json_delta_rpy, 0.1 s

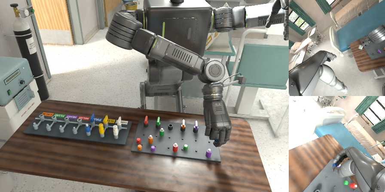R 544 49 932, 0 0 -100, 100 4 0, 7, tips 16 37 125, 23 59 125, 6 59 126, -9 40 62, -21 39 56. L 354 270 1225, 0 0 -100, -100 0 0, 96, tips 15 12 123, 21 -106 124, 4 -106 125, -13 -107 122, -28 -104 102. Base. Camera 1052 -239 1476, -82 8 -57, 9 100 0

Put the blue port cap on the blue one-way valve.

{"right": {"position": {"x": -5.2, "y": -20.3, "z": 8.5}, "rotation": {"roll": 0.0, "pitch": -0.1, "yaw": -1.3}, "grip": 0.00, "ring": {"ring_x": -0.4, "ring_y": -0.1, "ring_z": -1.4}, "little": {"little_x": -0.6, "little_y": 0.0, "little_z": -1.2}}, "left": {"position": {"x": -0.3, "y": 0.5, "z": 0.0}}}
